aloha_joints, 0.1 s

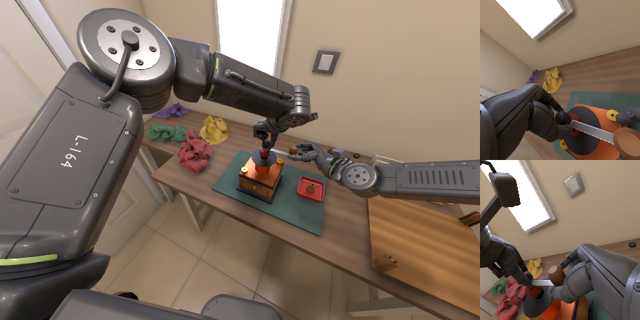R joints 119 47 -143 121 150 30 32, 545 -85 229, 22 91 -36, 97 -24 0, 18, tips 12 18 104, 13 61 105, 5 36 62, -8 34 56, -18 33 50. L joints 122 1 -123 84 91 -76 111, 569 -1 235, 0 0 -100, -83 -56 0, 13, tips 13 -20 105, 12 -56 106, 6 -37 63, -8 -34 56, -18 -32 50. Torso joints 703. Base. Camera 134 12 576, 70 13 -70, 18 -98 0
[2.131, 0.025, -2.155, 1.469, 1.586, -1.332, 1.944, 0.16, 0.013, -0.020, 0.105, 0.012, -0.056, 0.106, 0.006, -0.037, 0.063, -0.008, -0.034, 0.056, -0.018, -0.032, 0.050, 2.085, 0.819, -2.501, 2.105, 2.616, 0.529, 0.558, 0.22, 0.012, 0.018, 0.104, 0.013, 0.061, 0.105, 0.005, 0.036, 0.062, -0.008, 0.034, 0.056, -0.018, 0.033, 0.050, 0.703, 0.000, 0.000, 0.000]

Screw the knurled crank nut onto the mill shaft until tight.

[2.133, 0.031, -2.154, 1.478, 1.580, -1.324, 1.932, 0.00, 0.013, -0.024, 0.104, 0.013, -0.050, 0.104, 0.006, -0.037, 0.062, -0.008, -0.034, 0.055, -0.018, -0.032, 0.049, 2.084, 0.820, -2.501, 2.105, 2.615, 0.528, 0.558, 0.22, 0.012, 0.018, 0.104, 0.013, 0.061, 0.105, 0.006, 0.036, 0.062, -0.009, 0.034, 0.056, -0.018, 0.033, 0.050, 0.703, 0.000, 0.000, 0.000]
